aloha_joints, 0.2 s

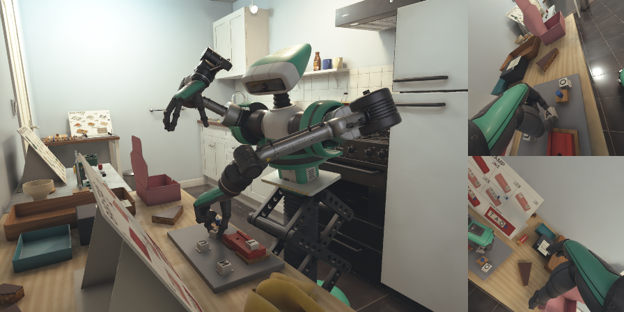R joints 129 19 -81 95 -98 97 -106, 496 31 290, 0 0 -100, 100 0 0, 96, tips 15 -12 123, 21 106 124, 4 106 125, -13 107 122, -28 104 102. L joints -47 121 45 95 140 -46 -60, 543 227 36, 2 -3 -100, -36 93 -4, 7, tips 15 -31 124, 16 -62 125, 7 -44 72, -10 -40 64, -21 -39 57. Torso joints 179. Base. Camera 931 864 371, -57 -80 -19, -81 59 -4
[-0.814, 2.121, 0.789, 1.665, 2.437, -0.800, -1.044, 0.08, 0.015, -0.031, 0.124, 0.016, -0.062, 0.125, 0.007, -0.044, 0.072, -0.010, -0.040, 0.064, -0.021, -0.039, 0.057, 2.260, 0.336, -1.407, 1.655, -1.717, 1.691, -1.844, 1.00, 0.015, -0.012, 0.123, 0.021, 0.106, 0.124, 0.004, 0.106, 0.125, -0.013, 0.107, 0.122, -0.028, 0.104, 0.102, 0.179, 0.000, 0.000, 0.000]

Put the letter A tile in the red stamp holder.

[-0.800, 2.117, 0.789, 1.670, 2.434, -0.810, -1.035, 0.00, 0.017, -0.049, 0.118, 0.018, -0.045, 0.119, 0.007, -0.044, 0.069, -0.010, -0.040, 0.061, -0.021, -0.040, 0.055, 2.260, 0.336, -1.407, 1.655, -1.717, 1.692, -1.844, 1.00, 0.015, -0.012, 0.123, 0.021, 0.106, 0.124, 0.004, 0.106, 0.125, -0.013, 0.107, 0.122, -0.028, 0.104, 0.102, 0.179, 0.000, 0.000, 0.000]
